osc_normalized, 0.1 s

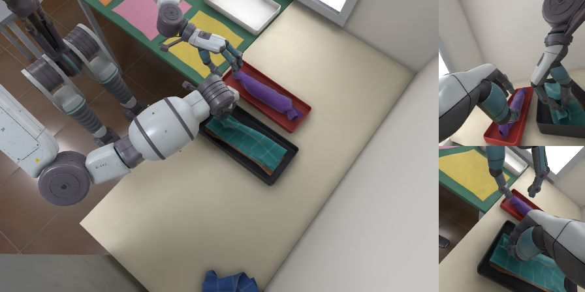R 488 207 67, 0 -26 -97, -4 97 -26, 0, tips 22 53 151, 30 71 154, 6 67 153. L 418 328 134, 59 0 -81, -73 -41 -54, 44, tips 22 -26 153, 30 -90 155, 6 -91 154. Base. Camera 784 -165 1047, -22 27 -94, 78 63 0

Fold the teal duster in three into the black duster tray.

[-0.002, -0.012, 0.008, -0.033, -0.002, 0.000, 1.00, 0.000, 0.000, 0.000, 0.000, 0.000, 0.000, 0.000, 0.000, 0.000, 0.000, 0.000, 0.000, 0.000, 0.000, 0.000, 0.25, 0.000, 0.000, 0.000, 0.000, 0.000, 0.000, 0.000, 0.000, 0.000, 0.000, 0.000, 0.000]
